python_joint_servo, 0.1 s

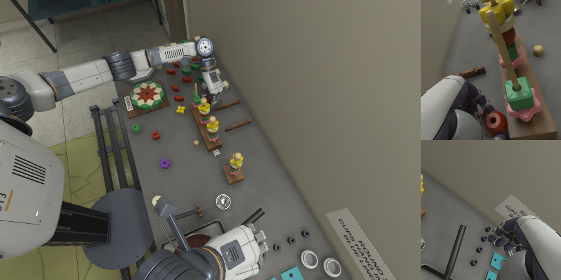R joints 100 52 -81 107 -105 78 -135, 575 -199 278, 0 0 -100, 98 20 0, 70, tips 15 5 124, 21 89 126, 4 90 126, -12 90 121, -28 92 108. L joints 61 41 -45 46 97 -89 -62, 616 356 40, -23 -12 -97, -45 89 0, 19, tips 15 -22 124, 15 -68 125, 7 -44 71, -10 -40 63, -21 -39 57. Torso joints 666. Camera 536 -194 773, 7 44 -89, 98 -18 -1
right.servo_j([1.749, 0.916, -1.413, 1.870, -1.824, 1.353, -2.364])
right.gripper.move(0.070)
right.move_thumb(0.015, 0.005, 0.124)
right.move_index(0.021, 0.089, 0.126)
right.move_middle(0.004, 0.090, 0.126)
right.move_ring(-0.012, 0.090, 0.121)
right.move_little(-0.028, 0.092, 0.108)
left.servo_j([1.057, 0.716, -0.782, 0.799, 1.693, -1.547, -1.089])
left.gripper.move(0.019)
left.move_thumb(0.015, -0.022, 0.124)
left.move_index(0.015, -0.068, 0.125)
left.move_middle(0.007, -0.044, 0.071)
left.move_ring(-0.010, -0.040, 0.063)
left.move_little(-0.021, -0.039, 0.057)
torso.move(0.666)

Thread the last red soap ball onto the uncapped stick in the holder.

right.move_thumb(0.015, 0.005, 0.125)
left.servo_j([1.086, 0.756, -0.761, 0.892, 1.695, -1.576, -0.979])
left.gripper.move(0.004)
left.move_thumb(0.016, -0.030, 0.123)
left.move_index(0.016, -0.061, 0.124)
left.move_middle(0.007, -0.044, 0.068)
left.move_ring(-0.010, -0.040, 0.062)
left.move_little(-0.021, -0.039, 0.056)
